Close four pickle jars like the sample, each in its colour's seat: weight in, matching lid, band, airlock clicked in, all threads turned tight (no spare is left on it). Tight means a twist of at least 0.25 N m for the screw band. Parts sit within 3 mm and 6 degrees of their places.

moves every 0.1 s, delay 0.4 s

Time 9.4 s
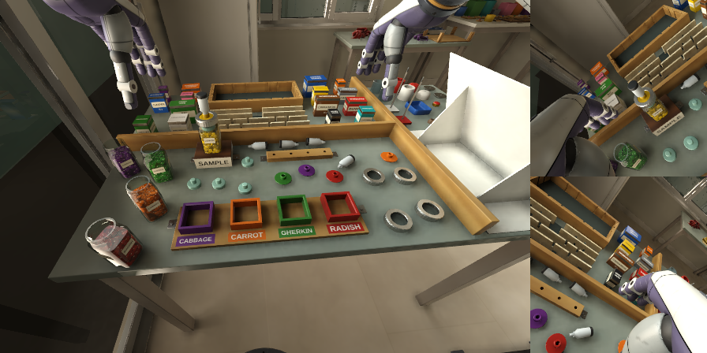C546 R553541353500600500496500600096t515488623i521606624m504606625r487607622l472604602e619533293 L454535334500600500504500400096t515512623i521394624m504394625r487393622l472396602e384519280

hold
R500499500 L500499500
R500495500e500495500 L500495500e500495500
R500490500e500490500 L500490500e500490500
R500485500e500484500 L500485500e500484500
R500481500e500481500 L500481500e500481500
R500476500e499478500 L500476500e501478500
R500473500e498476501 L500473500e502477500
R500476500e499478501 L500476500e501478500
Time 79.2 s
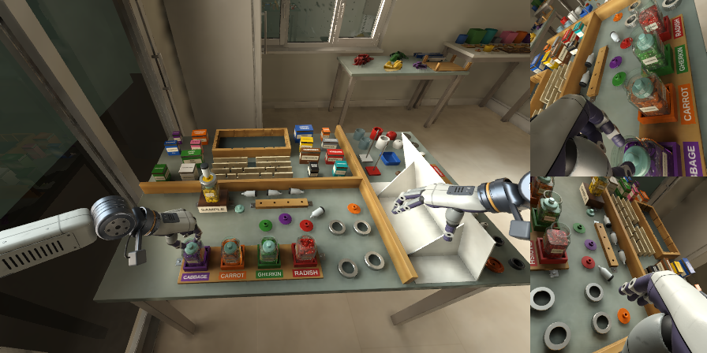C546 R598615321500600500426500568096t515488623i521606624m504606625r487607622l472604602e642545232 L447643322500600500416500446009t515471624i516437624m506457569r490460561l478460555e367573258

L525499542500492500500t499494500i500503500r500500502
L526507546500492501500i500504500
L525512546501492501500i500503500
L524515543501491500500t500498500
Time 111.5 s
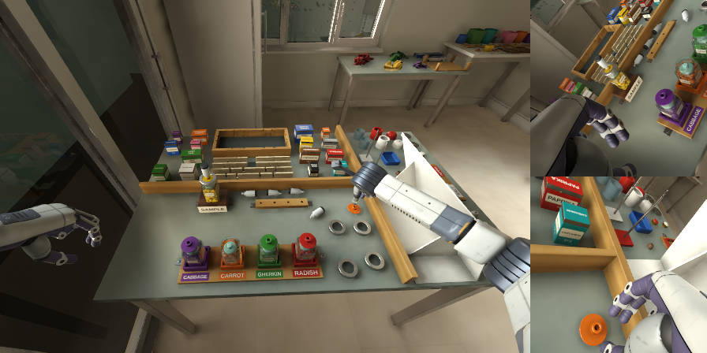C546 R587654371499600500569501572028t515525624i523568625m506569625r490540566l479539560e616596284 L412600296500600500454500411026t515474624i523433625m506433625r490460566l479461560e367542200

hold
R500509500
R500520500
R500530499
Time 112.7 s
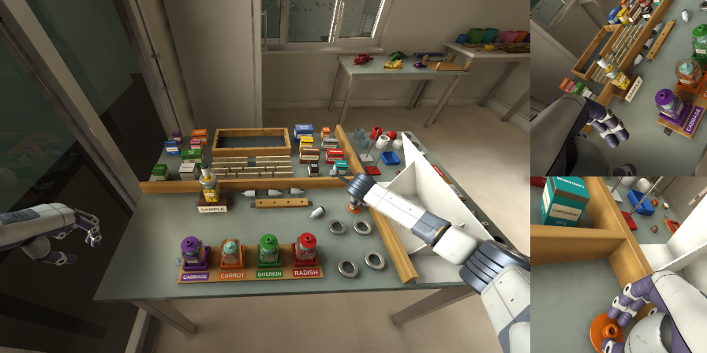C546 R589669374500600500574500567020t515529624i523565625m506564625r490540566l479539560e610602285 L412600296500600500454500411026t515474624i523433625m506433625r490460566l479461560e367541200

Rt500501499i500499500m500498499
Rt500508498i500498499m500496498r500500499l500500499
Rt501515496i499496498m500493498r500500497l500500497
R500501500t502519494i499493497m500491496l501500497
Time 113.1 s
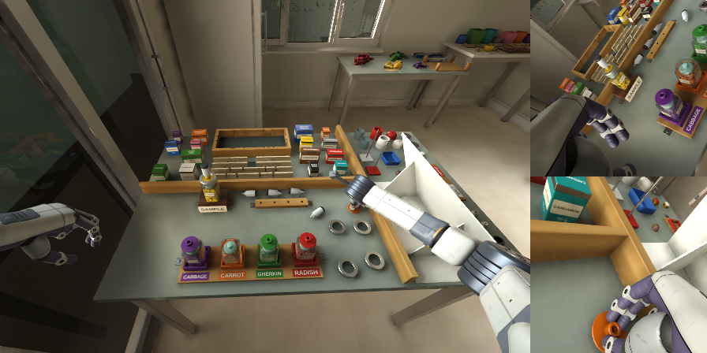C546 R589670374500600500574500567013t515532625i524560625m506560626r490540566l479539560e610602285 L412600296500600500454500411026t515474624i523433625m506433625r490460566l479461560e367542201

R497497499499498500500r500500497
R488486495499494500500t501517494i498492497m500490496r500500497l501501497
R477475490500489500500e512489496
R466469484501484500500r500500497
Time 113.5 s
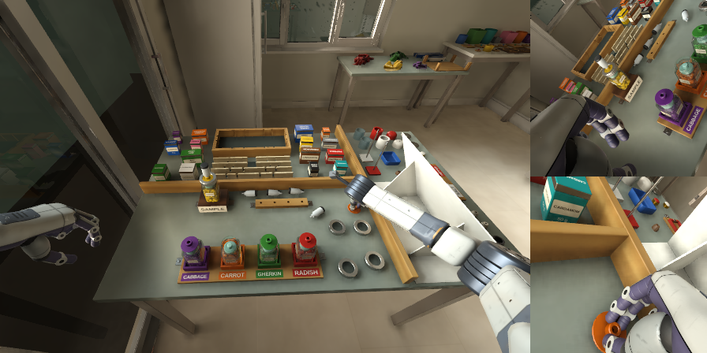C546 R589670374500600500574500567010t516534624i524559625m506559626r490540564l478539558e610602285 L412600296500600500454500411026t515474624i523433625m506433625r490460566l479461560e367542201

R457470481500481500500r500500497l500500498
R452472479500480500500
R450474479499480501500t499516495r500501497l500500498
R450477478499480501500
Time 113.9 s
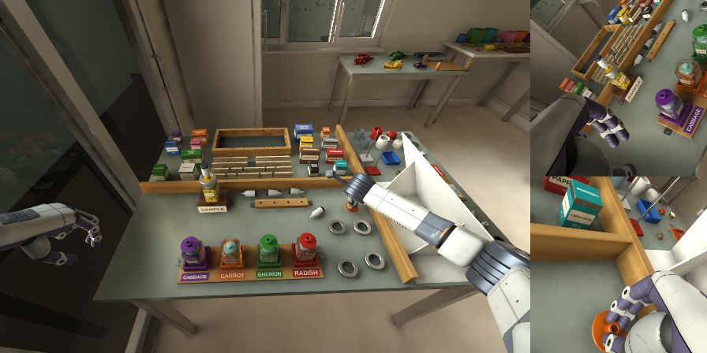C546 R583664370500600500567500575009t517535624i524558625m507559626r490540561l479540555e612600284 L412600296500600500454500411026t515474624i523433625m506433625r490460566l479461560e367542200

R449479478500479500500e498496506
R449480477500479500500t499517494i499493498r499501499l500501499
R449480477500480500500
R449481477499480501500
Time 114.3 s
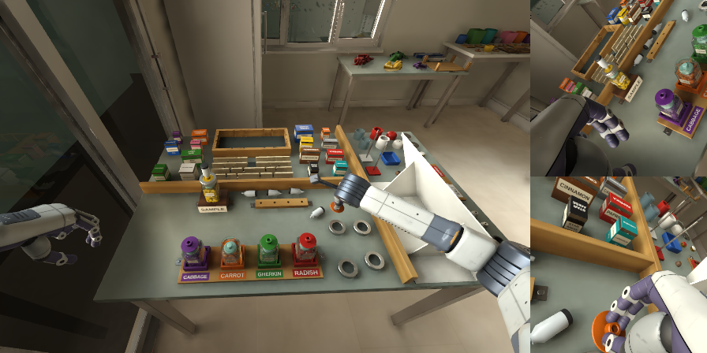C546 R564652362500600500544500590009t517534624i523558625m507558626r490541558l479540552e615598283 L412600296500600500454500411026t515474624i523433625m506433625r490460566l479461560e367541201

R447482477499479501500r500501499l500501499
R449484477499480500500e483501516
R447484477500480500500t499512496i499495498m499493497r500501499e480501518
R448486477500480500500t499511496e477502518
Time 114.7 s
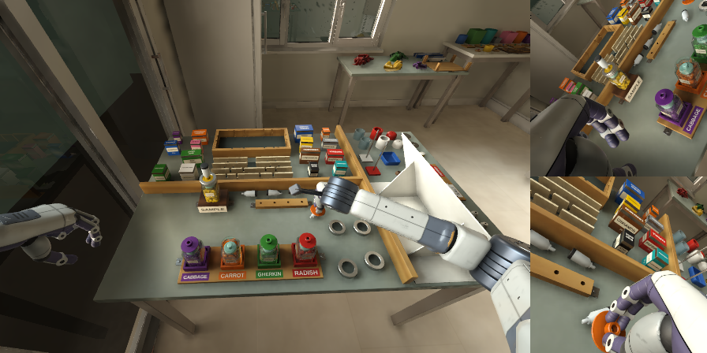C546 R543644353500600500516500599009t516535624i524559625m507558626r490542556l478541551e612597286 L412600296500600500454500411026t515474624i523433625m506433625r490460566l479461560e367541201

R448487477500480501500e474503518
R447488476500480501500
R447489476500480501500
R446490476499479500500
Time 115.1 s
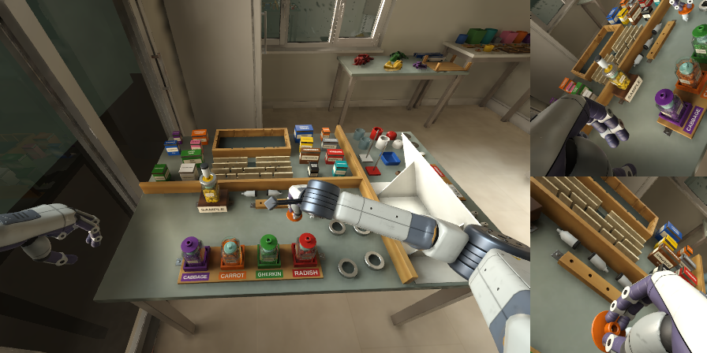C546 R522638343500600500488500599009t516535624i524559625m506558626r490543556l478542551e605598292 L412600296500600500454500411026t515474624i523433625m506433625r490460566l479461560e367542201

R446493476499479500500
R448497477500481500500e464500515
R452500479500482501500
R462503483500486501500
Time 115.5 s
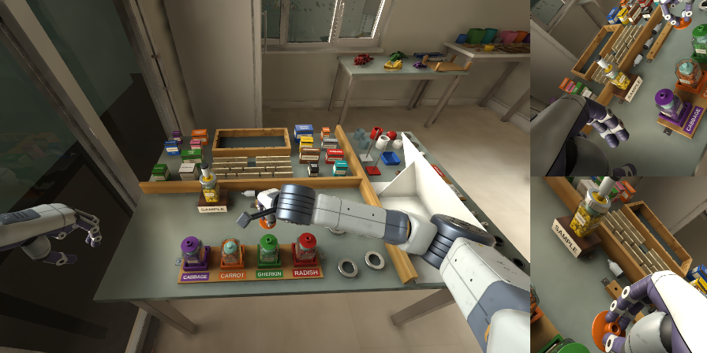C546 R501633333500600500460500592009t516534624i524558625m506558626r490543555l478542551e594600299 L412600296500600500454500411026t515474624i523433625m506433625r490460566l479461560e367542201

R474506488500490501500t499513496
R487504494500495500500
R497501498500498500500
Rt498511497
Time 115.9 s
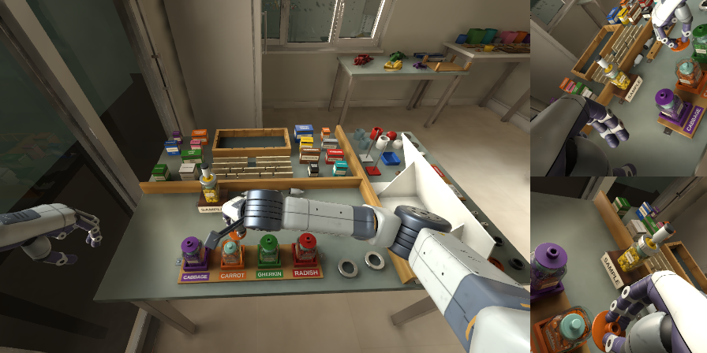C546 R479632324500600499436501577009t516534624i524558625m506558626r490543555l478542551e577601306 L412600296500600500454500411026t515474624i523433625m506433625r490460566l479461560e368541201

R501500500
R500501500
R500509500
R500519500
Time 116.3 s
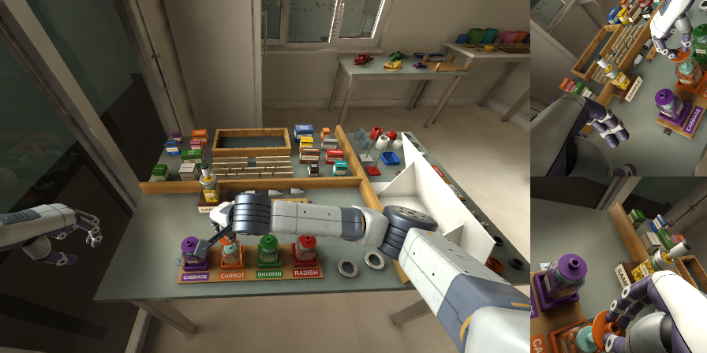C546 R475633322500600500432500574009t516534624i524558625m506558626r490543555l478542551e574601306 L412600296500600500454500411026t515474624i523433625m506433625r490460566l479461560e367541201

R501523499
R501520500
R500513500
hold
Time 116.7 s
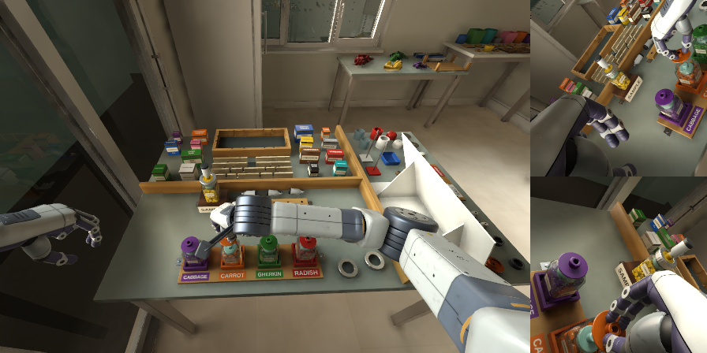C546 R475635322500600500432500574009t515534624i524558625m506558626r490543555l478542551e574602305 L412600296500600500454500411026t515474624i523433625m506433625r490460566l479461560e367541201

R500501500t500513496
Rt500514495i499494498m500492496
Rt500516494
Rt500510497i499496499m500495498
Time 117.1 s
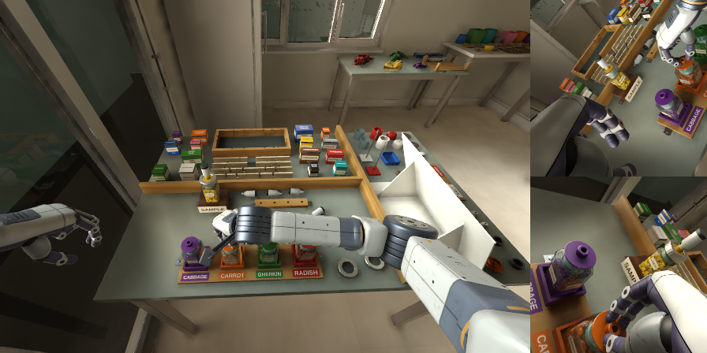C546 R475642322500600500432500574009t515534624i524558625m506558626r490543555l478542551e575605303 L412600296500600500454500411026t515474624i523433625m506433625r490460566l479461560e367542201

R500500500t500501500i500499500m500499500
R500499500t500498500i500502500m500502500
Rt500496500i500504500m500504500
Rt499493500i500508500m500509500r500499502l500499501
Rt499493500i499508500m500509500
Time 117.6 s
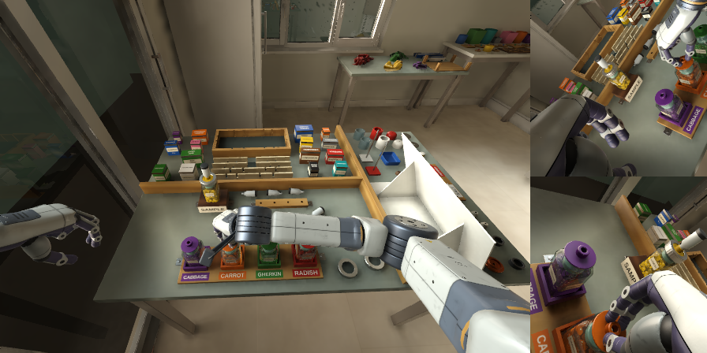C546 R475642322500600500432500574009t516535624i524558625m506558625r490543555l478542551e575605303 L412600296500600500454500411026t515474624i523433625m506433625r490460566l479461560e367541201

Rt500496500i499504500m500505500r500499505l500499504
R501499500t500498500i499502500m500502500r500499504l501497505
R506492502500497500500t500487500i500513500m500512500r500499507l501499506
R514482505500493500500t500477500i500523500m500522500l501500503
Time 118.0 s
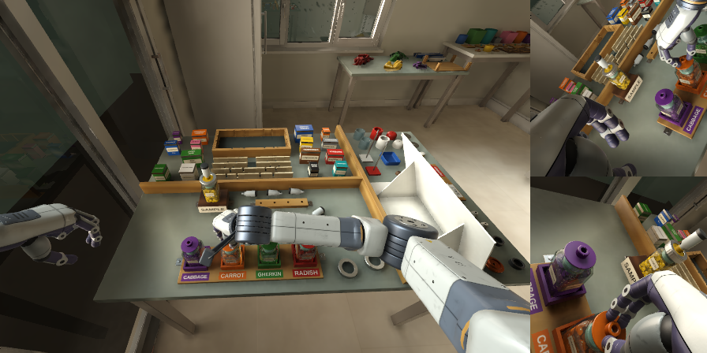C546 R476642322500600500432500574018t515530624i524563625m506563626r490542556l478542551e575605303 L412600296500600500454500411026t515474624i523433625m506433625r490460566l479461560e367541201

R529480510500487500500r500499504l500501503e536477505
R544485513500482500500r500500502l500500502e552472499
R553493517500479500500e559470491
R556498518500477500500
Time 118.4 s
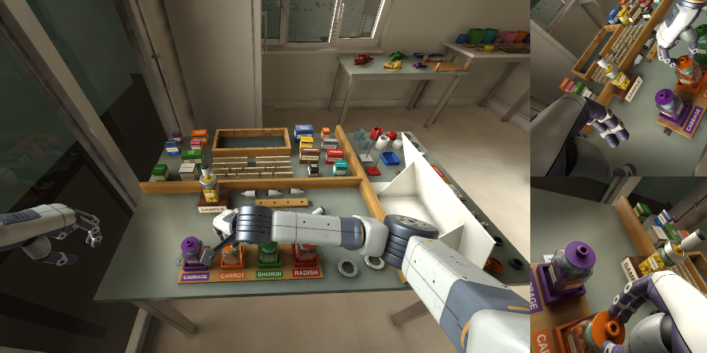C546 R476641322500600499432500573032t515523625i523570625m506571626r490541562l478539556e576605303 L412600296500600500454500411026t515474624i523433625m506433625r490460566l479461560e368541201

R554502517499477500500
R554504517499478500500
R553506518500478500500
R554509518500477500500
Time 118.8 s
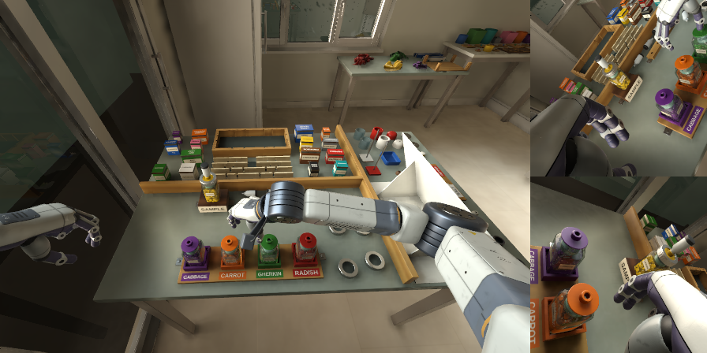C546 R492634327500600500417500556072t515503624i524590625m506590626r490540566l478539559e594594303 L412600296500600500454500411026t515474624i523433625m506433625r490460566l479461560e368542200

R554510517500477500500
R553512517500477501500
R552513516500477500500
R551515516500477500500
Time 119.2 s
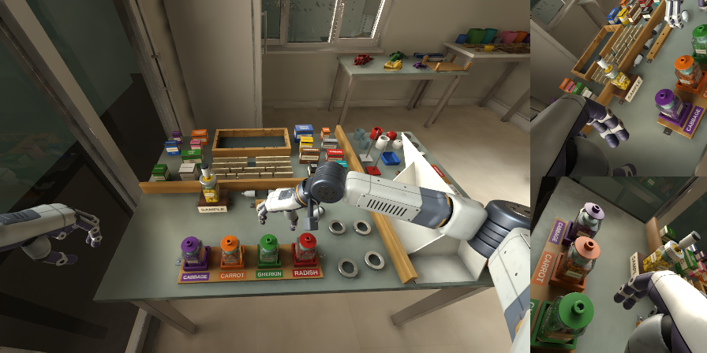C546 R513636334500600500404500528072t515503624i524590625m506590626r490540566l478539559e611585296 L412600296500600500454500411026t515474624i523433625m506433625r490460566l479461560e367541201

R551517516500477500500
R550520516500477500500
R548522516500477499500
R546525515500478499500e487503512
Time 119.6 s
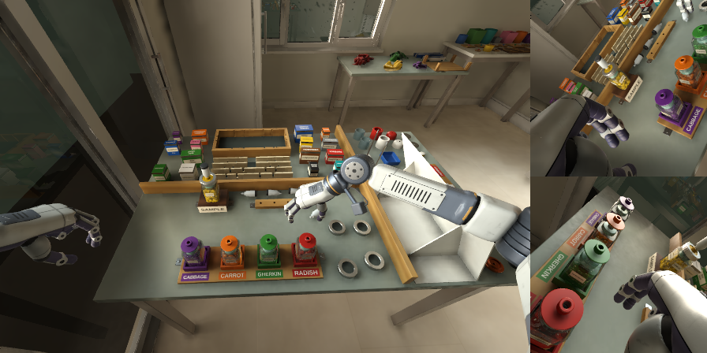C546 R535641341500600500400500497072t515503624i524590625m506590626r490540566l478539559e618582290 L412600296500600500454500411026t515474624i523433625m506433625r490460566l479461560e367541201

R536524512500481500500
R526521509501486500500
R513513505501491499500
R505505501
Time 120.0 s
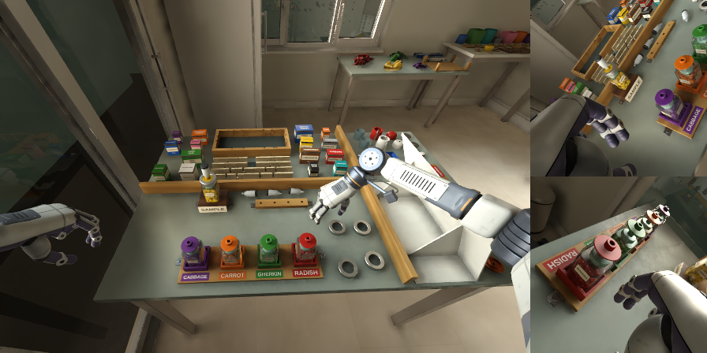C546 R555648348499600500406499466072t515503624i524590625m506590626r490540566l478539559e616584291 L412600296500600500454500411026t515474624i523433625m506433625r490460566l479461560e367541201

R501500500
hold
hold
hold
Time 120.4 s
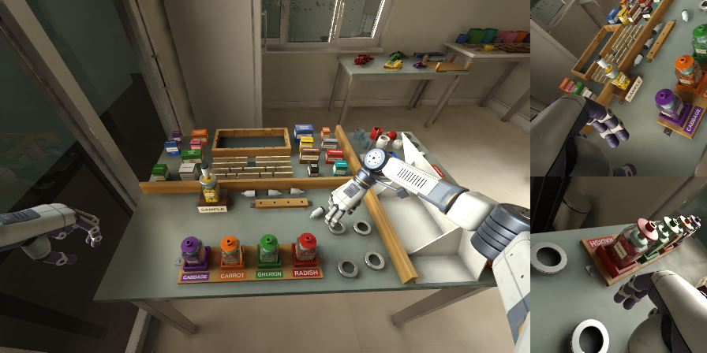C546 R567656351499600500415499447072t515503624i524590625m506590626r490540566l478539559e611586295 L412600296500600500454500411026t515474624i523433625m506433625r490460566l479461560e367541200

R500512500
R500523500
R500532500
R500531501t500506500i500493500m500494500
R500526500t500512500i500487500m500488500
